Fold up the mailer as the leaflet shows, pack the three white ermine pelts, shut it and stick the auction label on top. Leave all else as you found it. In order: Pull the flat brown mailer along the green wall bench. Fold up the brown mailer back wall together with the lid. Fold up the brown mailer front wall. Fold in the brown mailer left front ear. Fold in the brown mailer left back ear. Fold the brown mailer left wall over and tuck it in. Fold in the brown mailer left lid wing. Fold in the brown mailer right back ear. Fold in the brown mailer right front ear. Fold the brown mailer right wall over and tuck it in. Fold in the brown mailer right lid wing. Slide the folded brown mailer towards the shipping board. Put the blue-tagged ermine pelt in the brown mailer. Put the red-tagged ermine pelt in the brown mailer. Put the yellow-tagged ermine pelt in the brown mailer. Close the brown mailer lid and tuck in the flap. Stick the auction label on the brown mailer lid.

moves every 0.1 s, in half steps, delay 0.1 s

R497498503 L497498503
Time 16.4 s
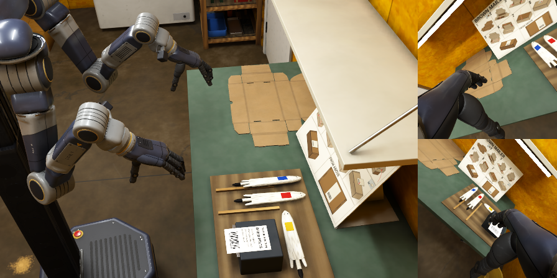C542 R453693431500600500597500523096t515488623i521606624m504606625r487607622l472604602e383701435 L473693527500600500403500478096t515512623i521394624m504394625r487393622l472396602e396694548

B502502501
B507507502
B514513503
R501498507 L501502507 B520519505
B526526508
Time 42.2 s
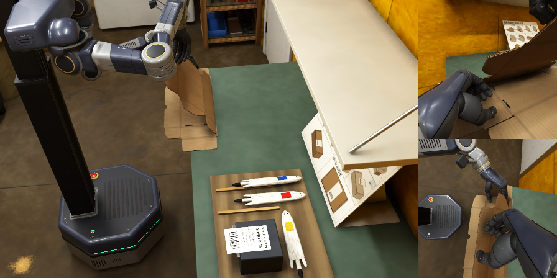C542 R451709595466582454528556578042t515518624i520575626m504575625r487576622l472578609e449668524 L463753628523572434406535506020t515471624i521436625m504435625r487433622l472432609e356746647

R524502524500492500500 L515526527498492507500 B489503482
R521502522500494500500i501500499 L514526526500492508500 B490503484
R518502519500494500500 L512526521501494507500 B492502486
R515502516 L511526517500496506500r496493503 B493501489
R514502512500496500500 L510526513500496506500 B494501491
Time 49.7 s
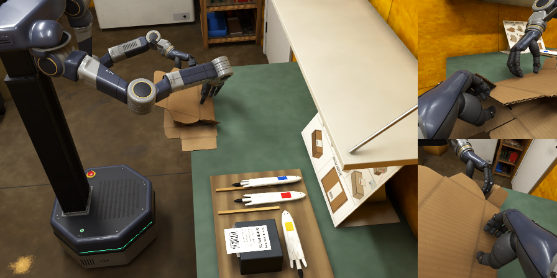C542 R479749587463593497513508599045t514517624i521577625m504578625r487578622l472580609e433698521 L464753628523572434406535505020t514470624i521436625m504435625r487435621l472432609e357747647

Rt502498500 Lt496502501
hold
hold
Rt500501500 Lt497503501
Ri500502500 Lr500507499
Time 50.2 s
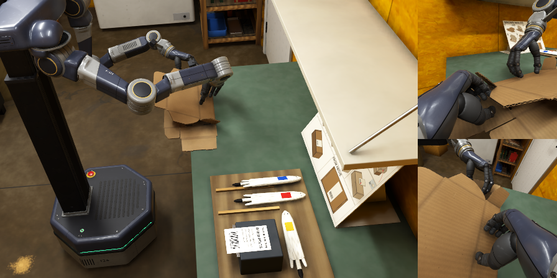C542 R479749587463593497513508599047t516515624i521577626m504578625r487578622l472580609e433698521 L464753629523572434406535506019t514470624i521436625m504435625r487434622l472432609e357747647

Rt499501500 Lt497504500
hold
Lt497505500
Lr499507499
Lt497505501
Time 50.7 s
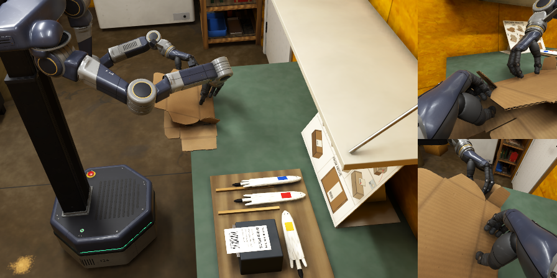C542 R479750587462593497513509599047t515516624i521578625m504578625r487578622l472580609e433698521 L464753629523572434406535505020t514470624i521436625m504435625r488435621l472432609e357747647

Ri500501501 Lt498505501
hold
hold
hold
hold
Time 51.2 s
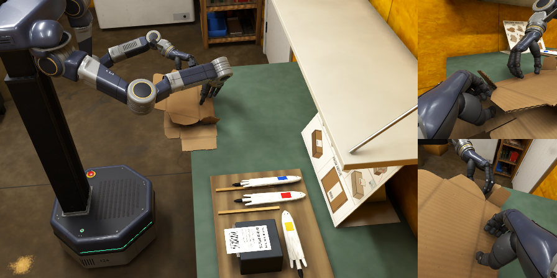C542 R479750587462593497513509599047t515516624i521578625m504578625r487578622l472580609e433699521 L464753629523572434406535505020t514470624i521436625m504435625r488435621l472432609e357747647

Lr498506499
Lt498506501
hold
Lt499506502
hold
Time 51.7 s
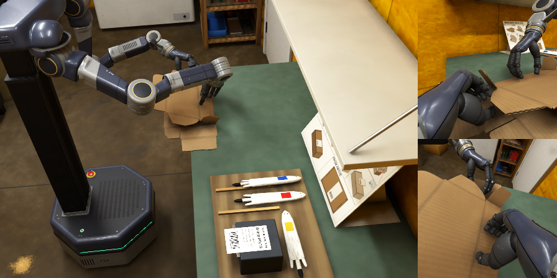C542 R479750587462593496513509599047t515516624i521578626m504578625r487578622l472580609e433699521 L464753628523572434407535506020t514471624i521436625m504435625r487435621l472432609e357747647

Lt500506501r499505499
Lt500506501
hold
Lt499506501
Rm499500500 Lr499505500
